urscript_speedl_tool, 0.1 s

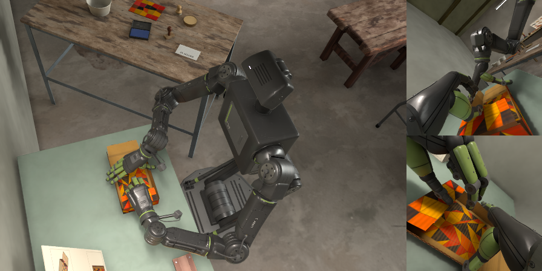R -85 1338 642, 4 100 -1, -91 3 -40, 96, tips 15 -38 105, 26 143 97, 4 153 102, -18 145 98, -30 124 85. L -64 1276 564, -31 71 63, 31 70 -64, 33, tips 15 -23 124, 24 -70 125, 6 -70 125, -10 -40 66, -22 -39 59. Base. Camera 1371, 13 83 54, 99 -15 0

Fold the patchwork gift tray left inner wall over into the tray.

speedl(in_tool([-0.005, 0.009, 0.000, 0.00, -0.02, 0.05]), a=5) # right
rq_move(0) # right
set_thumb([0.000, 0.000, 0.000]) # right
set_index([0.000, 0.000, 0.000]) # right
set_middle([0.000, 0.015, -0.017]) # right
set_ring([-0.001, 0.015, -0.019]) # right
set_little([-0.004, 0.006, -0.011]) # right
speedl(in_tool([-0.017, 0.030, -0.177, 0.00, 0.00, 0.00]), a=5) # left
rq_move(163) # left
set_thumb([0.000, 0.000, 0.000]) # left
set_index([0.000, 0.000, 0.000]) # left
set_middle([0.000, 0.000, 0.000]) # left
set_ring([0.000, 0.000, 0.000]) # left
set_little([0.000, 0.000, 0.000]) # left
set_base([0.000, 0.000, 0.00])
